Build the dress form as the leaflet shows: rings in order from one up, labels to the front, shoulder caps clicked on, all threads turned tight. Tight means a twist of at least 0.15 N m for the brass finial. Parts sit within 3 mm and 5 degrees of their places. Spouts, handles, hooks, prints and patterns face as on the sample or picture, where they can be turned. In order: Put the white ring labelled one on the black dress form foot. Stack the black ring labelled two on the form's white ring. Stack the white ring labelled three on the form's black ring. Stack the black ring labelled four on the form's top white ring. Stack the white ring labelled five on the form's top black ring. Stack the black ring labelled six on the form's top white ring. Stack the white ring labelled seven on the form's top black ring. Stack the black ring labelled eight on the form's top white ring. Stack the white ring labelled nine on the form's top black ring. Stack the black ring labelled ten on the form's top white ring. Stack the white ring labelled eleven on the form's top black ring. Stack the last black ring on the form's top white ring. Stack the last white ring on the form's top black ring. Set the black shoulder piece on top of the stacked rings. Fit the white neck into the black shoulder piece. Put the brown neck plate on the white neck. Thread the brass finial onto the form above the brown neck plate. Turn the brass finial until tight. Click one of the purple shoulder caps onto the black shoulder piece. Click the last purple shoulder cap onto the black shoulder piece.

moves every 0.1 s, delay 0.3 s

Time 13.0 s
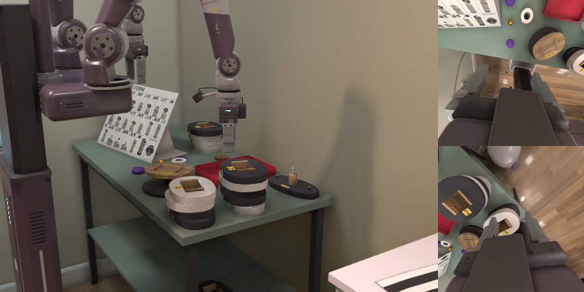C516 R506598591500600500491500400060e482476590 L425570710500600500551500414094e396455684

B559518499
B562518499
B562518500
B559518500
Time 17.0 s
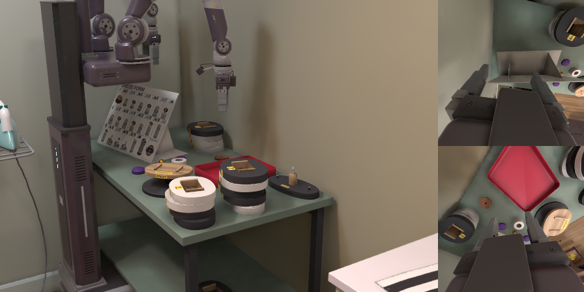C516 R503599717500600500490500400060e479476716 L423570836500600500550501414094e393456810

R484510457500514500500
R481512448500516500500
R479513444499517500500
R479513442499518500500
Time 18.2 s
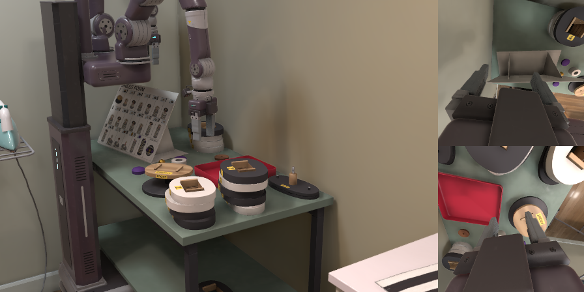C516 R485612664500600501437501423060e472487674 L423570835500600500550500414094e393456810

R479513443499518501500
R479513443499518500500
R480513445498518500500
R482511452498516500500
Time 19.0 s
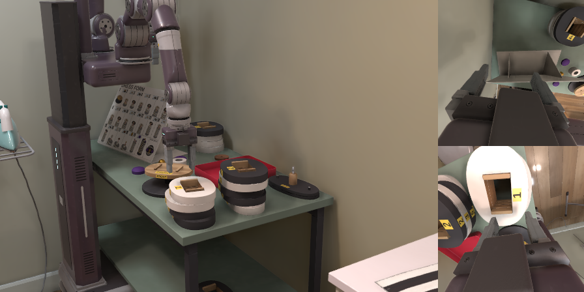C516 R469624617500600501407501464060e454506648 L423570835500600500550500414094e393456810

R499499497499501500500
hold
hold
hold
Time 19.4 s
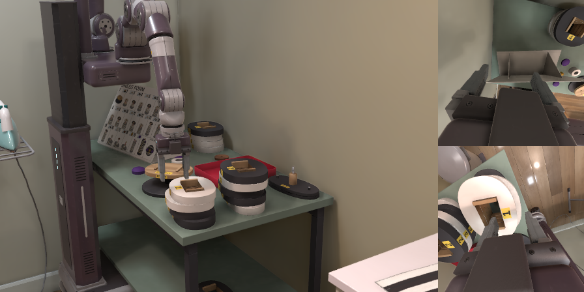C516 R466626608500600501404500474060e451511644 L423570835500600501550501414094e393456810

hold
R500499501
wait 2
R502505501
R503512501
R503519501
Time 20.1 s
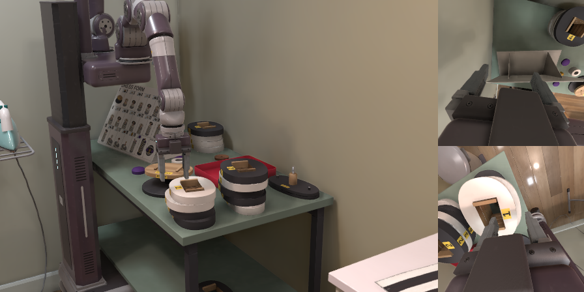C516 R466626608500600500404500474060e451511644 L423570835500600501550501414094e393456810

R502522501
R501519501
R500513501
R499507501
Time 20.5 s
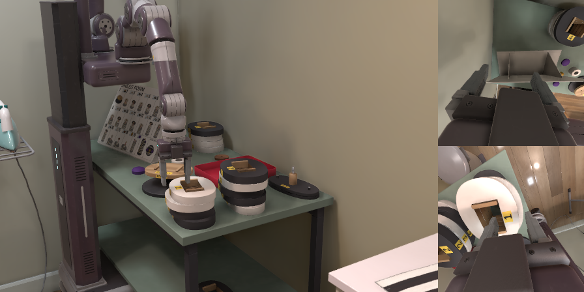C516 R467631608500600500404500474060e452516643 L423570835500600501550501414094e393456810

R499503501499500500460
R500500501499500500460
R500499501500500500461
hold
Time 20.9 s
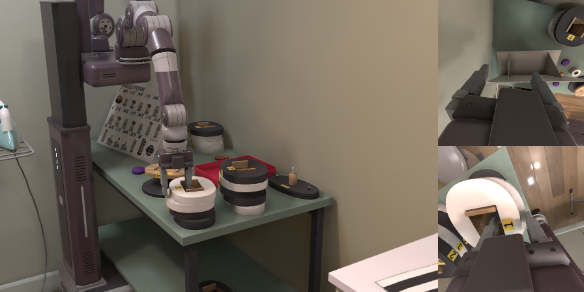C516 R468637608500600501404500474060e453522643 L423570835500600501550501414094e393456810

R500498501
R500491501
R498484503500498500500
R488480513500491500500
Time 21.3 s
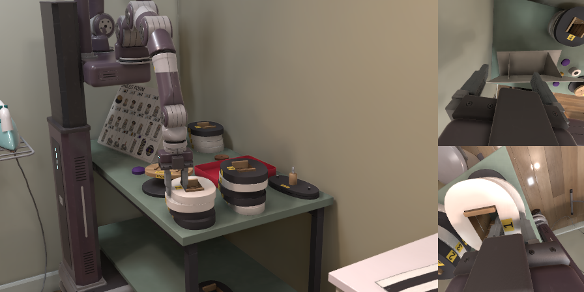C516 R468637608500600500404500474037e453522643 L423570835500600501550501414094e393456810

R477481526500483500500
R471484538500475500500
R471488547501471500500
R476491553501469500500
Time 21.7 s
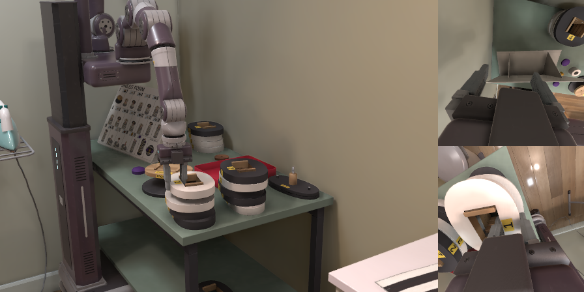C516 R466633610500600500405500468037e452516644 L423570835500600501550501414094e393456810

R483492557501469501500
R490492558500470501500
R496493557500471500500e509487512 Le500501500
R500494550501475500500e514491508 Le500501500
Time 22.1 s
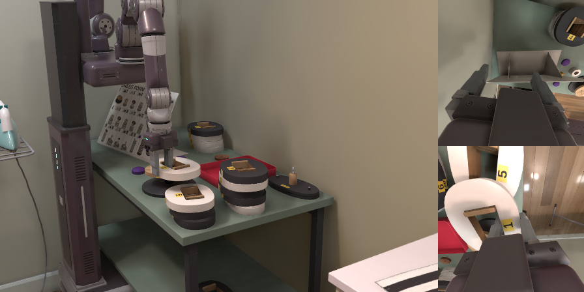C516 R455627628501600500425500434037e447504648 L423570835500600501550501414094e393456810

R502495542501481501500
R503496529501487500500
R502497519501492500500
R501498510500496500500
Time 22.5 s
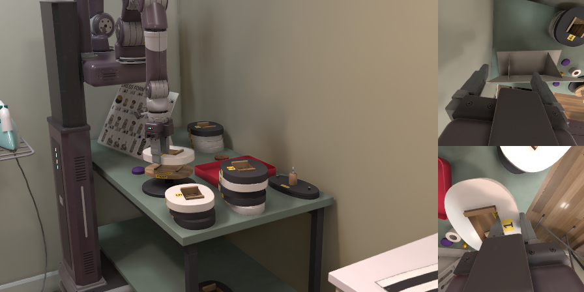C516 R452624650500600499457499410037e450498653 L423570835500600501550501414094e393456810

hold
hold
R500499500501500500500
hold
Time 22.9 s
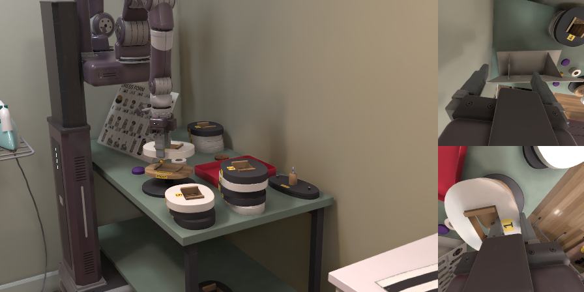C516 R453624659500600500470500405037e454497656 L423570835500600501550501414094e393456810

hold
R499505501
R499512501
R498520501
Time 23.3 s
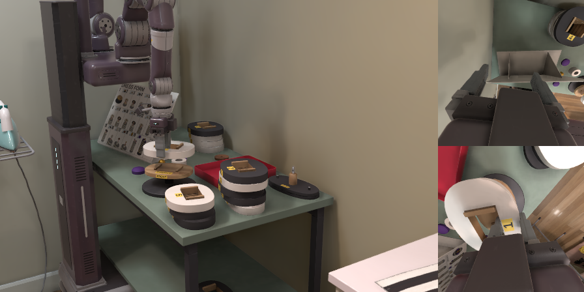C516 R453624659500600500471500404037e454497656 L423570835500600501550501414094e393456810

R498524501
R498522501
R499516500
R499512500
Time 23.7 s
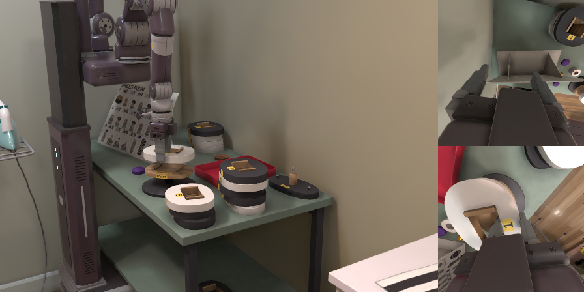C516 R453629659499600500471500404037e455502654 L423570835500600500550501414094e393456810

R499509501
R500504501
hold
R500500501
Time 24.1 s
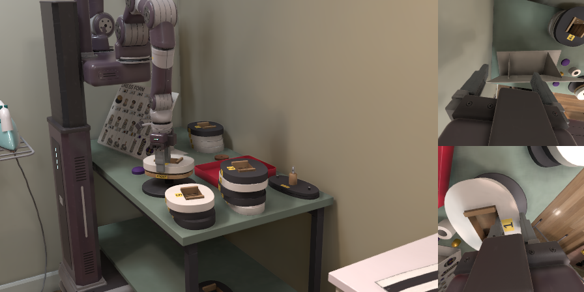C516 R452637659500600500471500404037e456510652 L423570835500600501550501414094e393456810

hold
R500501501500500500518
hold
hold
hold
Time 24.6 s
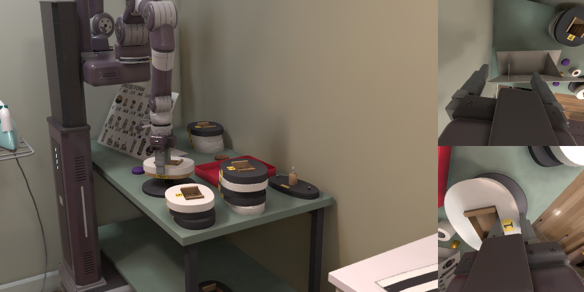C516 R452638659500600500471500404037e456512652 L423570835500600501550501414094e393456810

R500497500
R500489501
R501480500500501499509
R511471495500507499500
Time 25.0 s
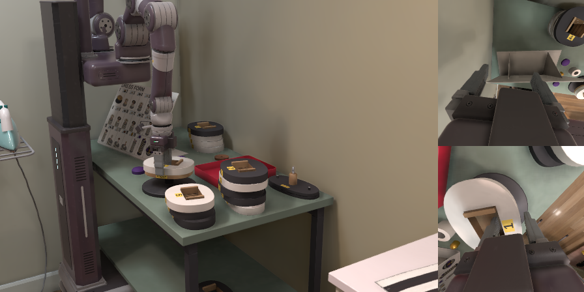C516 R452638659500600500471500404055e456512652 L423570835500600501550501414094e393456810

R524467489500513500500
R540472481500521500500
R551481475500528500500
R557487472500531500500
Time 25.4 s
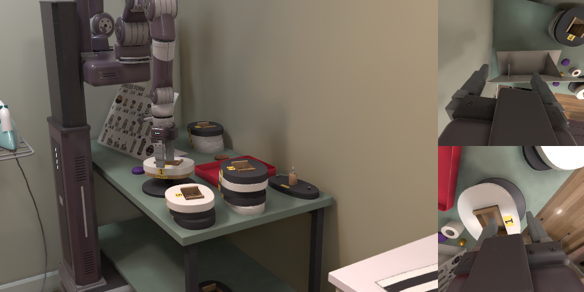C516 R456629657501600500464500407064e456504654 L423570835500600501550501414094e393456810

R558490473500531500500
R559492473500531499500
R557495473500531499500
R551497476500528499500
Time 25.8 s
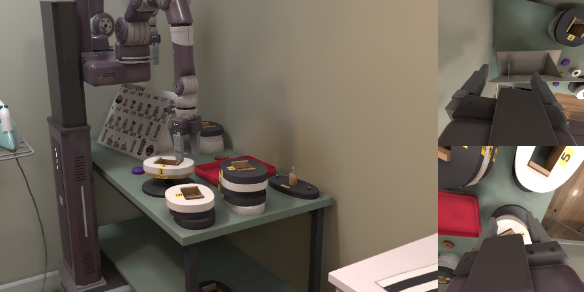C516 R477622647500600500431499427064e465497660 L423570835500600501550501414094e393456810

R543498480500524499500
R531499486500517499500
R520499491500511499500
R509499495500506499500
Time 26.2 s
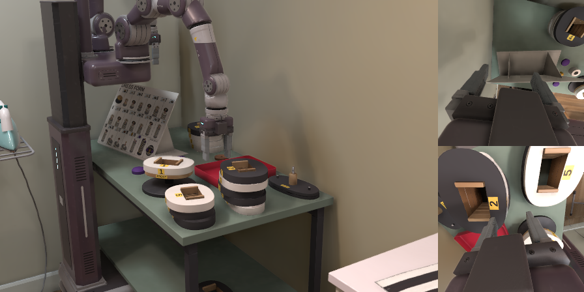C516 R500620637499600500407499462064e474502661 L423570835500600500550501414094e393456810

hold
hold
R499499501
hold
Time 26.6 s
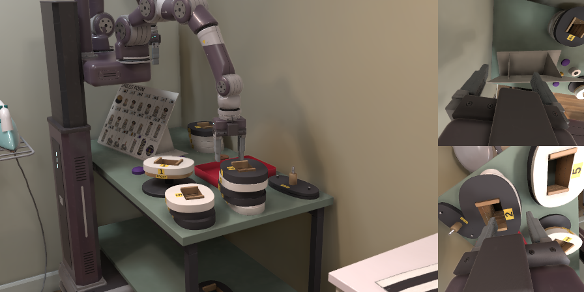C516 R507620633499600500403499476064e478506661 L423570835500600500550501414094e393456810

hold
hold
R498499501
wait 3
R499505500
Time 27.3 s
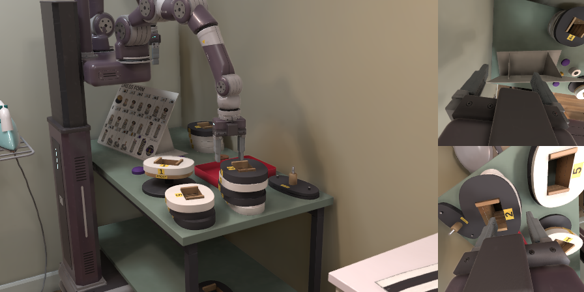C516 R507620633500600500403500476064e478506661 L423570835500600501550501414094e393456810

R498512501500499500500
R498518501
R498521500
R498519500
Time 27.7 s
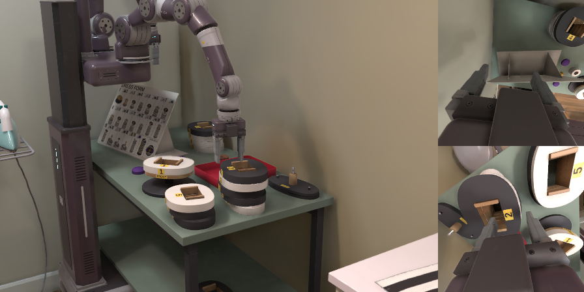C516 R507622633500600500403500476064e478507661 L423570835500600500550501414094e393456810

R499513501
R500506501
R499502501499500499460
R499500501500500499460
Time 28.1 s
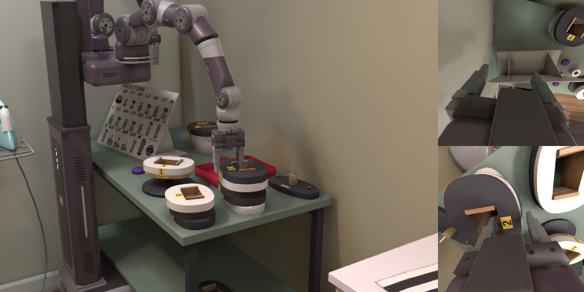C516 R506630633500600500403500475064e478514660 L423570835500600501550501414094e393456810

R499499500500500500460
R500499500500500500490
R499498501500500500490
R499491501500500500490
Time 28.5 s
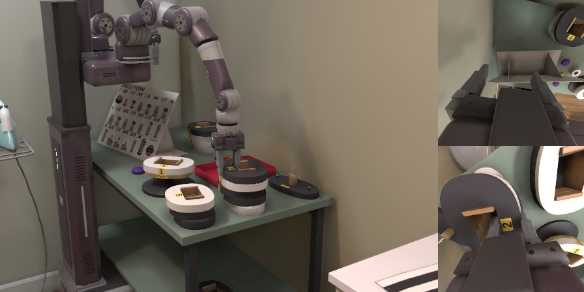C516 R507631633500600500403500475041e478516660 L423570835500600500550501414094e393456810

R496483502500498500500
R482480507500491500500
R464483514500483500500
R451489520500476500500
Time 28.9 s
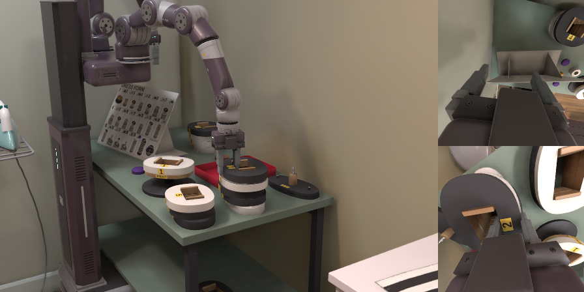C516 R506629633500600500403500475041e478515660 L423570835500600501550501414094e393456810

R445494523500472500500
R443496525500471501500
R443496526500470501500
R445496527500470501500
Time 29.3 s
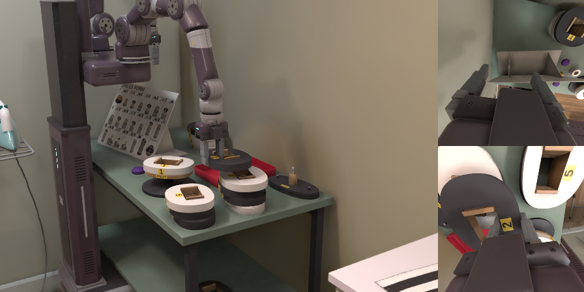C516 R491624639501600499414500450041e473504660 L423570835500600501550501414094e393456810

R447497528500471501500
R454497526501474501500
R461497522501478501500
R472498516500484501500
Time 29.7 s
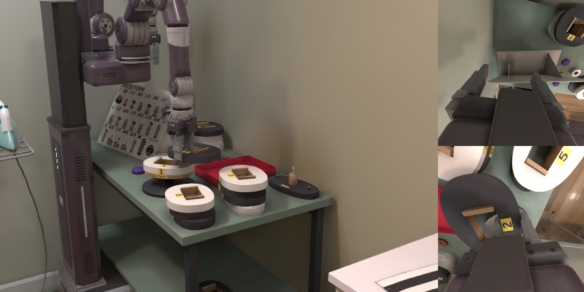C516 R468623650501600499443500418041e463497658 L423570835500600501550501414094e393456810

R482499511500490500500
R491499506500495500500
hold
Re509500486
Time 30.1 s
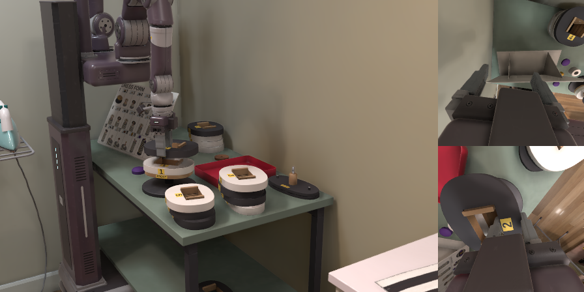C516 R453622658500600500468500405041e453495658 L423570835500600501550501414094e393456810

R500499501
hold
R499500501
R499506501
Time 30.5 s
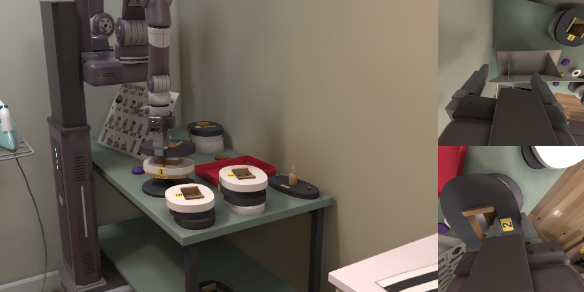C516 R452622658500600500471500404041e452495658 L423570835500600501550501414094e393456810

R499513501
R499517501
R499518501500499500500
R499515501
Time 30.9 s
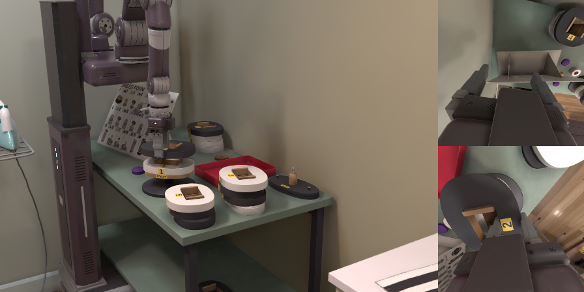C516 R452624659500600500471500404041e452496657 L423570835500600500550501414094e393456810

R500510501
R500505501
hold
hold
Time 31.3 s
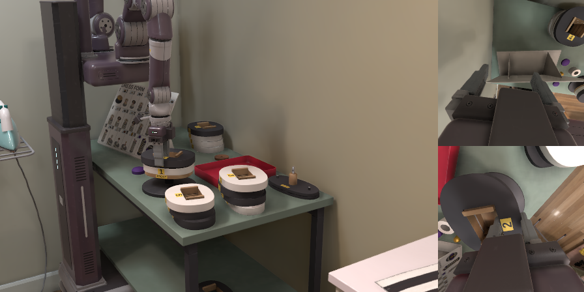C516 R452631659500600500471500404041e453504654 L423570835500600501550501414094e393456810

hold
R499500501500500500518
hold
hold
hold
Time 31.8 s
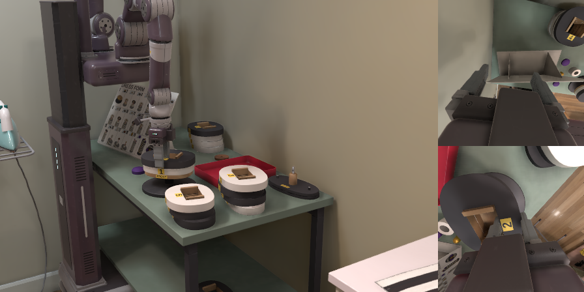C516 R452632659500600500472500404041e454505654 L423570835500600500550501414094e393456810

R500494501
R500486501
R507477497500504499500
R518472491500510499500
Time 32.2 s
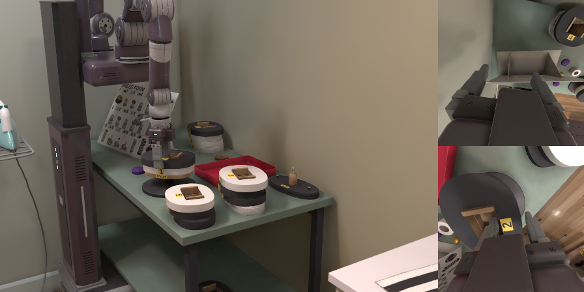C516 R452632659500600500471500404059e453505654 L423570835500600501550501414094e393456810

R528476487500515500509
R532487485500518501500
R534496484500519500500
R533500484500518500500
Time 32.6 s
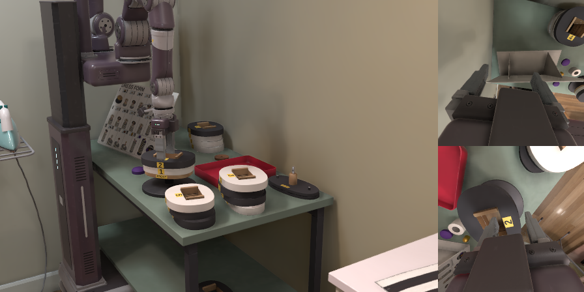C516 R457622656501600500463500407059e454497657 L423570835500600501550501414094e393456810

R528500486500515500500
R524500488500513500500
R521500491500512499500
R521501491500512499500
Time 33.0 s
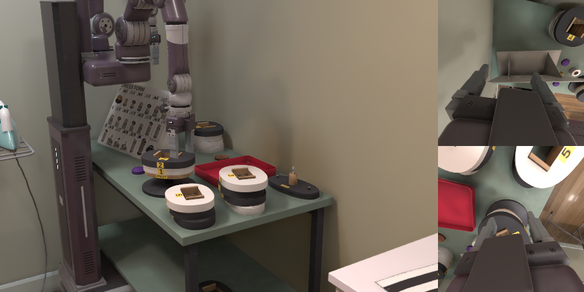C516 R471621650500600500440500420068e462495660 L423570835500600501550501414094e393456810

R522501490500512499500
R532503485500518500500
R545507479500525500500
R549508477500527500500
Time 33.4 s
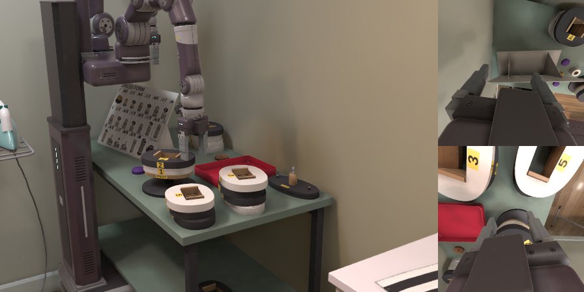C516 R480622645500600500426500432068e467497660 L423570835500600500550501414094e393456810

R543507480500524499500
R532505485499517499500
R521503490499512499500
R510501495
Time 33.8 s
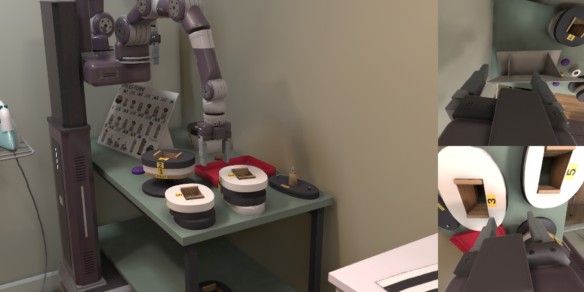C516 R498625637499600501408499461068e474505661 L423570835500600500550501414094e393456810

R503499499500502499500
R500499500
hold
hold
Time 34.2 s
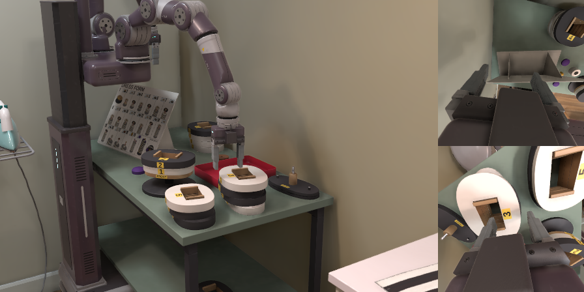C516 R506626633500600500403500475068e478511661 L423570835500600500550501414094e393456810

R499504500
R499510500
R499517500
R499521500
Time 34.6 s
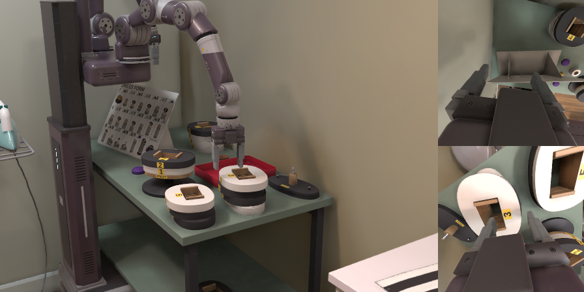C516 R506626633500600500403500475068e478512660 L423570835500600501550501414094e393456810

R499519501
R499514501
R499507501
R499503501499500500460
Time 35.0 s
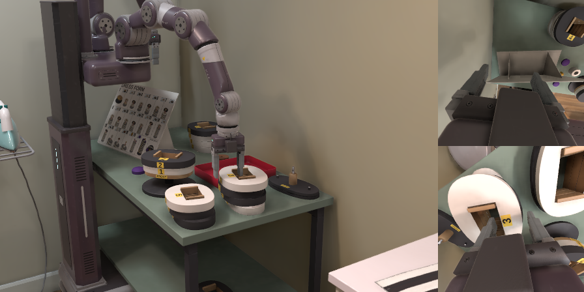C516 R506634633500600501403500475068e478518660 L423570835500600501550501414094e393456810

R499500500499500500460
R499499500500500500460
R499499500500500500490
R500498501500500500490
